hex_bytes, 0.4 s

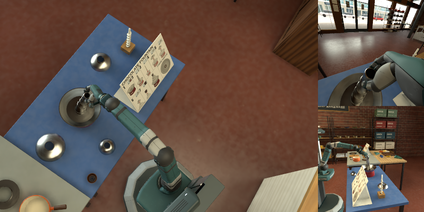R -160 1819 612, -57 82 -8, -13 0 99, 29, tips 16 22 125, 21 66 125, 3 66 126. Base. Camera 2131, 12 95 30, 99 -13 0

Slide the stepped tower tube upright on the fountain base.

9437F08848DA67166BDC280082E7F58067DE7FF8077F3800800800800
